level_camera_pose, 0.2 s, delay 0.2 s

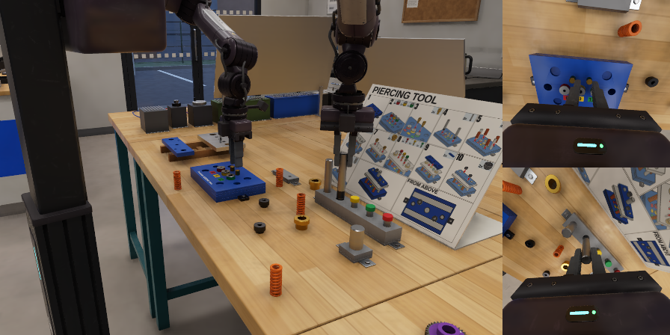R 208 277 843, 0 100 0, 98 0 -20, 17. L -43 335 1021, 1 100 0, 44 -1 -90, 21. Base. Camera 403, 0 33 94, 100 1 0
R552569461500600500598500480017 L489584505501600500544499410021 B500500500

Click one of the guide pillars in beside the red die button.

R539562466500600500598500480000 L477573525501600500549499413021
